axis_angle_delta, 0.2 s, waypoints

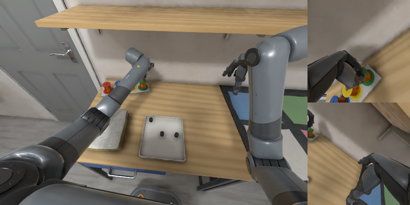R 556 -252 1092, 0 0 -100, 100 0 0, 96, tips 17 -13 122, 29 106 123, 6 107 125, -18 107 121. L 750 175 926, -1 0 -100, -100 -5 1, 13, tips 16 -31 123, 25 -61 125, 6 -61 124, -14 -43 56. Base. Head 9 49. Camera 128 12 1401, 65 10 -75, 15 -99 0

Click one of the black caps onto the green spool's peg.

right position: 0.0 0.0 0.0
left position: 2.7 1.7 -1.4; rotation: 0.17 -0.52 0.84 1.1; gripper: 0.1; thumb: 0.2 -1.5 -0.4; index: -0.1 1.0 -0.3; middle: 0.0 0.7 -0.3; ring: 0.0 0.0 0.0
base: 0.0 0.0 0.0
head: 0.1 0.0
